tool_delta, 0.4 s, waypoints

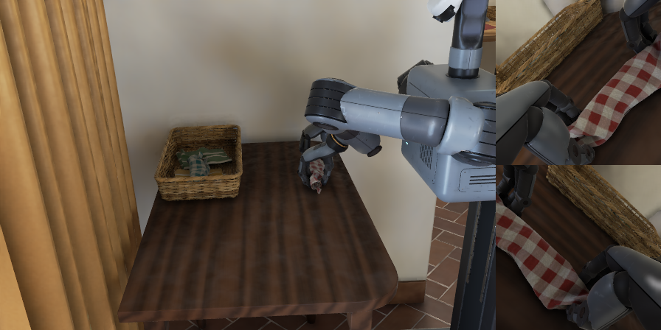R 193 632 1499, 0 100 0, -100 0 -8, 10, tips 17 33 122, 25 58 123, 6 62 124, -14 63 120. L 173 631 1328, 0 100 7, 94 2 -35, 22, tips 17 -23 124, 25 -63 125, 6 -61 125, -13 -56 121. Base. Camera 648, -2 40 92, 100 4 0

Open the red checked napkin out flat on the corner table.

R500501501500500500490t500503499i500499500m500499500r500501500 L499500503500500500485t500490498i499507498m500502499r500501500 B500500500
